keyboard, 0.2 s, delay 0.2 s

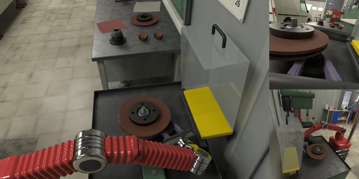R 85 834 667, -36 28 89, 92 0 38, 51. Camera 1724, -5 67 74, 100 7 0

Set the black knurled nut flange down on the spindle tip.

> d4 r1 s8 x14
